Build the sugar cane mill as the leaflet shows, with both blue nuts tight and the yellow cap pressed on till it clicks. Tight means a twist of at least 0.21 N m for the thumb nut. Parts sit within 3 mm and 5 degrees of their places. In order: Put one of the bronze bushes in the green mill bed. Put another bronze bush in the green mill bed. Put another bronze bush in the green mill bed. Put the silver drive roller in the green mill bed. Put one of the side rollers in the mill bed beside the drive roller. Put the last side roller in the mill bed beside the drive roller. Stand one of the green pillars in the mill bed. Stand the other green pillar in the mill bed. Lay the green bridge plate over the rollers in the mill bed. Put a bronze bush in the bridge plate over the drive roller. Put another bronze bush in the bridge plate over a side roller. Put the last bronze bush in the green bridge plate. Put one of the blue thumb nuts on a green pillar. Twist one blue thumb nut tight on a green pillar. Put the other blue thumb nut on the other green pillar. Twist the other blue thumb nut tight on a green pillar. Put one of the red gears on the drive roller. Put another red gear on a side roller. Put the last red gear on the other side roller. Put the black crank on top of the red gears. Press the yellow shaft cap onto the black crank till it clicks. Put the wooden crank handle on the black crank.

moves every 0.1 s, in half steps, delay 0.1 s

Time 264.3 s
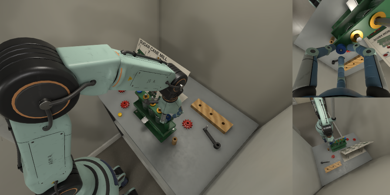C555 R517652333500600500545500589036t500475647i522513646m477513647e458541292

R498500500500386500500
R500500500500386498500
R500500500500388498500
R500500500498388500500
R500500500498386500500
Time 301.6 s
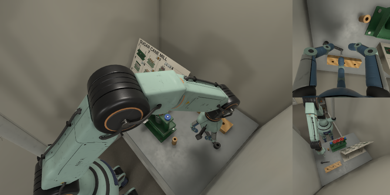C555 R558666317500600499469501595043t500470647i526515647m475515647e487561293

R578570483502518498500
R576570485500516498500
R560566489500514498500
R534556496
R514536498502504498500
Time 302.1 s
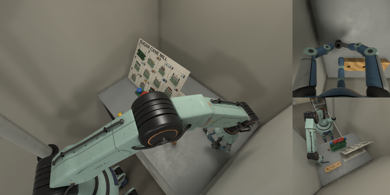C555 R578684312499600499484501599043t500470647i526515647m475515647e504582293

R502516500
hold
R500500502
hold
R504512502
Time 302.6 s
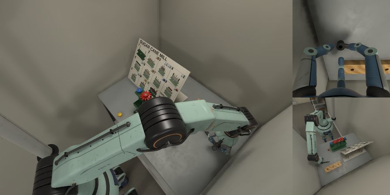C555 R580689312500600500485500599043t500470647i526515647m475515647e506586292

R510532504500502500500
R510544506
R506546504
R502534500
R498516498
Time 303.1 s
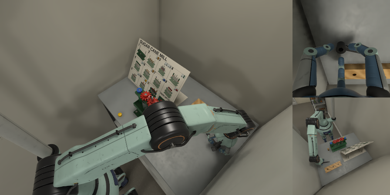C555 R582697313500600500486500599043t500470647i526515647m475515647e509592293

hold
R500500500
Rt500512500i490494500m510494500
hold
Rt500508500i490494500m510494500
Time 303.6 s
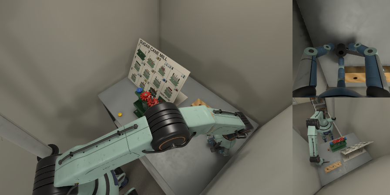C555 R581699313500600500486500599038t500473647i524514647m476514647e509593293

Rt500503498i496497497m505498497
Rt500509494i488493492m512493492
Rt500516491i480489487m519489487
Rt500516492i480489488m519489488
Rt500510496i487492493m512493494
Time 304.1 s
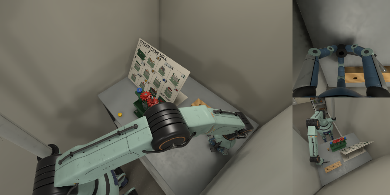C555 R581700313500600500486500599023t500481645i518510646m483509645e509593293

hold
hold
R500470500500510500500
R498438502500524500500
R488414506500546500500t500511495i485492492m514492493
R478404512500564500500t500510495i487492493m513493493
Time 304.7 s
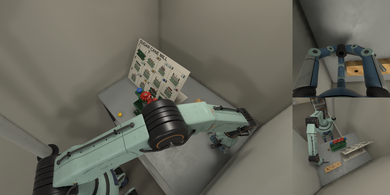C555 R581691313500600500499500600024t500480646i518510646m483509646e508589293

R462402520500574500500t500512495i484491492m515492492
R446410529500576500500t500514494i482489490m517490490
R432424535502574502500t500515492i480488488m519489488
R424434539502574502500
R418438543502574502500t500515493m519489489
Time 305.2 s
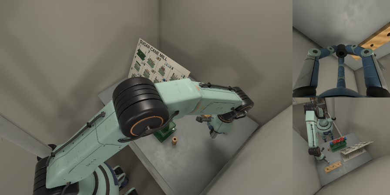C555 R568667320501600500563499578023t500481645i518510646m483510645e495569294

R416438545500574502500
R418440543500574502500
R418442543502576500500
R416442543502576500500
R414442543502574502500
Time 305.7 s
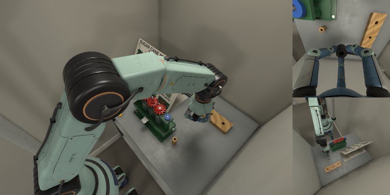C555 R545651332502600500598498518023t500481645i518510646m484510645e477553296

R416444543502574502500
R416444543502576502500
R414446543502576502500
R412448543500574502500
R412452543500574500500
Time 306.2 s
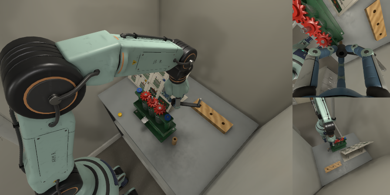C555 R522636343502600500586498449023t500481645i518510646m483510645e459543294

R412458543502574500500
R418474539502568502500
R432496533502556502500
R458520522502538500500
R482534510500524500500
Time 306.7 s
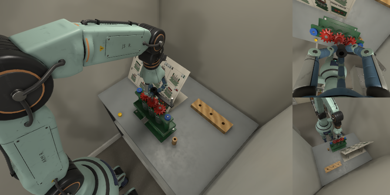C555 R501630353502600500543499410023t500481645i518510646m483510645e447538291

R496526502500512502500
hold
hold
hold
R500502500
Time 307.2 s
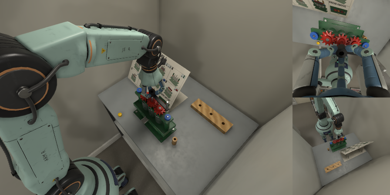C555 R500634354501600500535499407023t500481645i518510646m483510645e448539293

R500506500498496498500
R500510498496494498500
R498510498496494498500
R500510498
R500510498498498498500
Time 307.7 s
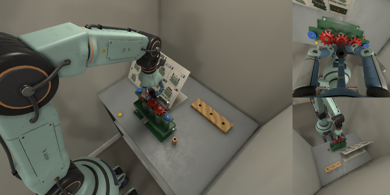C555 R500637353503600498539497408023t500481645i518510646m483510645e448539293

R500510498
R500510500
R500510500
R500510500
R500508500
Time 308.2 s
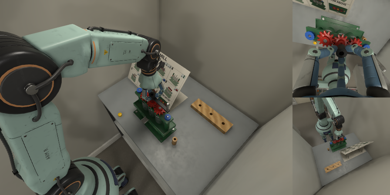C555 R500639353503600497539496408023t500481645i518510646m483510645e449539294

R500508500
R500510500
R500510500i480487487m518489489
R500510500
R500510500
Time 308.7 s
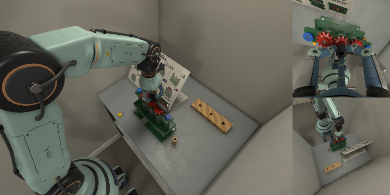C555 R500642353503600497539496408023t500481645i518510645m483509645e450540295

R500510500
R500510500
R500510500
R500510500
R500508500
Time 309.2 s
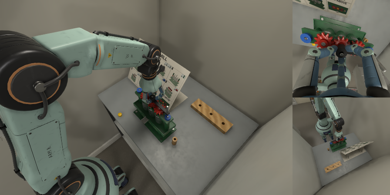C555 R500645353503600497539496408023t500481645i518510645m483509645e450540296

hold
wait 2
Rt500507497i489493495m509494496
Rt500501500i499500500m501500500
Rt500498500i502501500m498501500
Rt500496500i503502500m497502500
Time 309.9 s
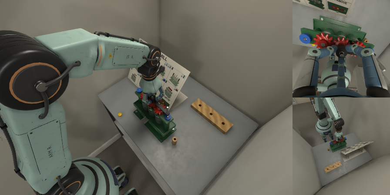C555 R500646353503600497539496408025t500480646i518510646m483510646e451541297

Rt500496499i503502499m497502499
Rt500497500
Rt500497500i502501500m497502500
Rt500497501i502501501m497502501
R500488500
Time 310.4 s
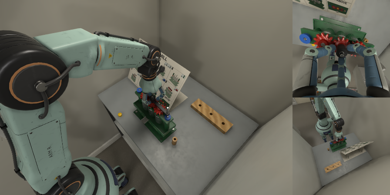C555 R500646353503600497539496408034t500475645i522513645m479512645e451541297

R500466500m498501501
R490454502t500501500i498499500m502499500
R474454508t500505499i493496498m506496498
R452468517500498502500t500501500i498499500m502499500
R428488525502496502500t500499501i502501501m498501501
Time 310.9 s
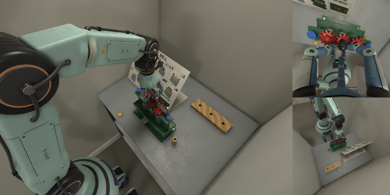C555 R497637354503600497539496408033t500475646i521512646m479512646e447539294

R414514525502496502500
R412536521500496502500
R416550517500496502500
R418558515502496502500
R418562513502496502500
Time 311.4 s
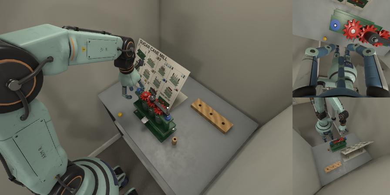C555 R476642360503600498543497410036t500474647i523513647m477513647e441537293

R420560513502496504500
R424564513502496504500
R430570511502496502500
R440578509502496502500
R452588507502496502500
